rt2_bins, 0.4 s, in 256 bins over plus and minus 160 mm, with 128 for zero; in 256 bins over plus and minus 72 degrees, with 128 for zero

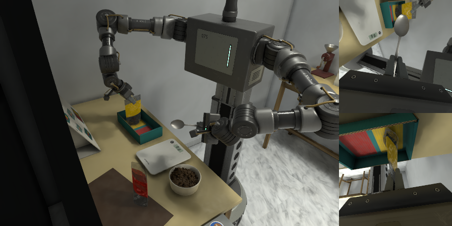R 362 -329 143, -56 5 -83, -10 -100 0, 2. L 385 140 235, -39 -78 -49, -42 -32 85, 9. Base. Camera 1058 604 808, -61 -58 -54, -70 72 3

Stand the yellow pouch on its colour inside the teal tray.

0 128 128 128 128 128 128 186 128 128 128 128 128 128 255 128 128 128
